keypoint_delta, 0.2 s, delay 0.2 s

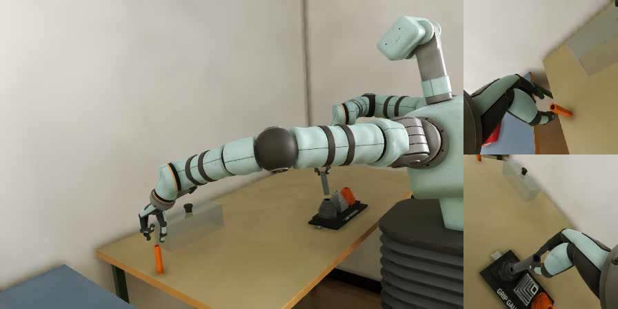R 280 334 1196, 8 98 -19, -84 17 51, 8, tips 13 25 104, 13 52 105, 5 38 53. L -242 402 919, 1 100 0, 91 0 -43, 19, tips 13 -17 104, 13 -61 105, 6 -36 63. Base. Camera 507, -2 20 98, 100 8 0

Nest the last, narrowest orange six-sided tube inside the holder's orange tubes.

R500500500493502504506499496t500507498i501493498m500500500 L500503500504500498496500502t500500500m500500500 B500500500
